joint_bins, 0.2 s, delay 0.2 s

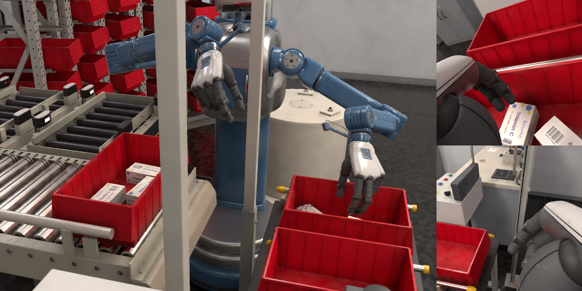R joints 100 14 -73 83 -113 75 -92, 828 173 418, 5 51 -86, 99 -12 -1, 51, tips 21 16 176, 21 116 178, 9 62 105, -14 57 94, -30 55 85. L joints 27 64 -13 108 50 -79 52, 728 534 110, 9 -18 -98, -89 -45 0, 81, tips 22 -15 177, 34 -118 178, 9 -118 178, -14 -57 94, -30 -56 85. Torso joints 272. Camera 2142 467 926, -88 -23 -42, -26 97 1

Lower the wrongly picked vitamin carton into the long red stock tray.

128 128 128 128 128 128 128 96 128 128 128 128 128 128 128 128 128 128 128 128 128 128 128 132 124 126 129 116 110 153 152 128 128 128 128 128 128 128 128 128 128 128 128 128 128 128 128
